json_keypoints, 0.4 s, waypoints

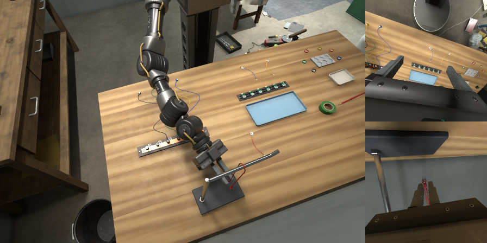R 842 -340 109, 90 25 -35, -29 95 -7, 13. L 317 -3 322, 0 0 -100, 0 100 0, 110. Base. Camera 946 -508 771, -48 15 -87, 38 93 -5
{"right": {"points": [733.6, -369.4, 151.3, 846.7, -355.4, 110.4, 837.2, -323.9, 108.1]}, "left": {"points": [316.9, -3.4, 441.6, 316.8, 61.6, 321.6, 317.0, -68.4, 321.6]}, "base": [0.0, 0.0, 0.000]}

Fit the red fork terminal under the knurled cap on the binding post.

{"right": {"points": [736.4, -369.5, 150.8, 847.7, -349.5, 109.4, 842.0, -330.4, 108.0]}, "left": {"points": [316.8, -3.6, 441.6, 316.7, 61.3, 321.6, 316.9, -68.7, 321.6]}, "base": [-0.1, 0.0, 0.000]}
